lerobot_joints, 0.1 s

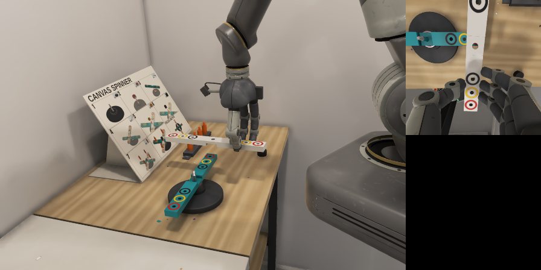R joints -36 16 -34 128 0 45 42, 467 22 132, 1 -3 -100, 50 -87 3, 26, tips 0 -28 175, 30 23 178, 0 22 178, -30 22 178. Torso joints 758. Base. Camera -157 606 508, 74 -55 -39, -61 -79 -6
{"j1.pos": -35.6, "j2.pos": 15.8, "j3.pos": -34.3, "j4.pos": 128.0, "j5.pos": 0.0, "j6.pos": 45.0, "j7.pos": 41.8, "grip.pos": 17, "thumb_x.pos": 0.0, "thumb_y.pos": -27.6, "thumb_z.pos": 175.5, "index_x.pos": 30.3, "index_y.pos": 22.7, "index_z.pos": 178.2, "middle_x.pos": 0.0, "middle_y.pos": 22.2, "middle_z.pos": 177.8, "ring_x.pos": -30.3, "ring_y.pos": 21.5, "ring_z.pos": 178.2, "t1.pos": 757.8, "forward.pos": 0.0, "left.pos": 0.0, "turn_left.pos": 0.0}

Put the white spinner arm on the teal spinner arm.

{"j1.pos": -42.8, "j2.pos": 13.3, "j3.pos": -33.0, "j4.pos": 131.3, "j5.pos": -2.0, "j6.pos": 43.2, "j7.pos": 50.8, "grip.pos": 8, "thumb_x.pos": 0.0, "thumb_y.pos": -8.4, "thumb_z.pos": 168.9, "index_x.pos": 30.3, "index_y.pos": 13.4, "index_z.pos": 175.3, "middle_x.pos": 0.0, "middle_y.pos": 13.4, "middle_z.pos": 175.0, "ring_x.pos": -30.3, "ring_y.pos": 10.6, "ring_z.pos": 175.0, "t1.pos": 757.8, "forward.pos": 0.0, "left.pos": 0.0, "turn_left.pos": 0.0}
